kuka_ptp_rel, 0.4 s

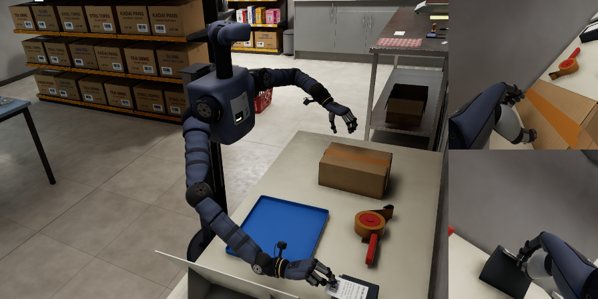R joints 43 47 -69 48 63 40 12, 714 -439 839, 86 11 -50, 49 6 87, 0, tips 15 42 123, 23 55 125, 6 56 125, -10 40 60, -21 39 54. L joints 10 75 -15 136 41 -51 44, 479 268 982, 33 -9 -94, -91 25 -34, 70, tips 15 -5 124, 21 -90 125, 4 -90 125, -13 -90 122, -28 -92 108. Torso joints 680. Base. Camera 979 -1223 1786, -54 68 -49, 81 58 -9

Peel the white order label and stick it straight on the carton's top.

R: PTP_REL {A1 -1.62, A2 4.04, A3 2.70, A4 7.50, A5 2.55, A6 -2.70, A7 -3.89}
R: SET_ring({ring_x 0.1, ring_y 0.9, ring_z -1.7})
R: SET_little({little_x -0.5, little_y 1.1, little_z -1.3})
L: PTP_REL {A1 -0.69, A2 0.59, A3 0.50, A4 0.32, A5 -0.16, A6 0.39, A7 0.54}
L: GRIP(70.3)
